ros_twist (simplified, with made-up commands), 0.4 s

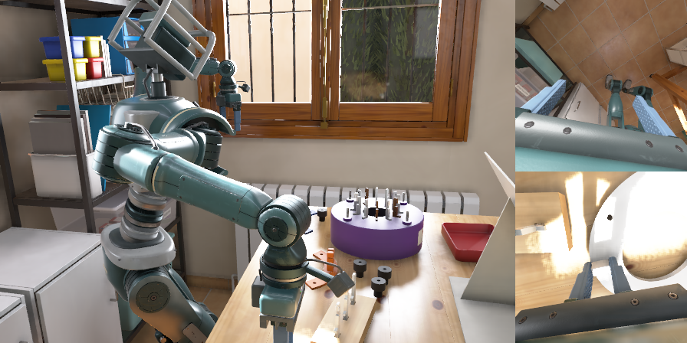R -16 -691 26, -3 0 -100, -68 -74 2, 27. L 384 324 186, 0 0 -100, 0 -100 0, 110. Base. Camera -310 -1176 465, 46 85 -27, 88 -48 -3

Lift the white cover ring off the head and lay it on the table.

right_twist: {linear: {x: 0.000, y: 0.000, z: -0.004}, angular: {x: 0.00, y: 0.00, z: 0.00}}
right_gripper: {position: 0.000}
left_twist: {linear: {x: 0.000, y: 0.000, z: 0.000}, angular: {x: 0.00, y: 0.00, z: 0.00}}
left_gripper: {position: 0.110}
cmd_vel: {linear: {x: 0.000, y: 0.000}, angular: {z: 0.000}}
